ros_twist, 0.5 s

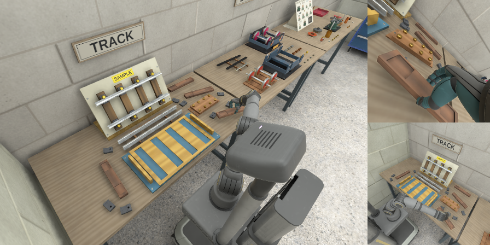R 357 -437 66, 0 0 -100, 94 -34 0, 36, tips 13 14 104, 17 63 105, 3 64 105. Base. Camera -77 473 969, 46 -49 -74, -69 -72 4

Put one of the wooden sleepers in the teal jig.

twist: {linear: {x: 0.144, y: 0.121, z: 0.019}, angular: {x: 0.00, y: 0.00, z: -0.69}}
gripper: {position: 0.021}
thumb: {thumb_x: 0.000, thumb_y: 0.000, thumb_z: 0.000}
index: {index_x: 0.000, index_y: 0.000, index_z: 0.000}
middle: {middle_x: 0.000, middle_y: 0.000, middle_z: 0.000}
cmd_vel: {linear: {x: 0.000, y: 0.000}, angular: {z: 0.000}}
